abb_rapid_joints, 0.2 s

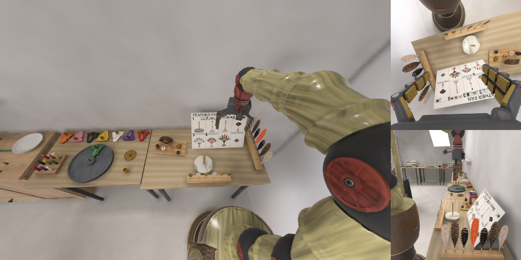R joints -11 -2 17 100 0 66 11, 504 99 406, 0 0 -100, 0 100 0, 132. Torso joints 253. Base. Camera 47 211 937, 61 10 -79, 18 -98 0
MoveAbsJ [-11.1,-2.2,16.5,99.6,0.1,66.1,11.1], vmax, fine, tool0;
g_MoveTo 132.0;
Set_torso [253.0];
Set_base [0.0,0.0,0.0];

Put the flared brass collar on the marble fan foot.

MoveAbsJ [-11.7,-2.4,16.5,99.8,0.0,66.1,11.7], vmax, fine, tool0;
Set_base [0.0,-0.1,0.0];
